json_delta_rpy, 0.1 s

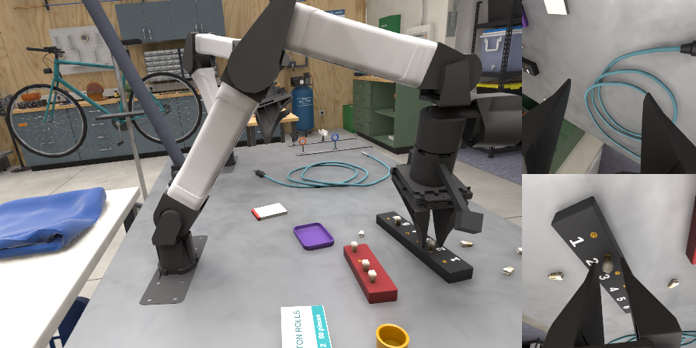R 481 -333 42, 0 24 -97, -100 -3 -1, 24. L 220 78 136, 27 -42 -87, -6 89 -45, 75. Camera 257 -786 326, -7 94 -32, 100 4 -9

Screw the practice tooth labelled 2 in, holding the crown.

{"right": {"position": {"x": 1.1, "y": 0.3, "z": -0.3}, "rotation": {"roll": 0.1, "pitch": -0.1, "yaw": 2.3}}}
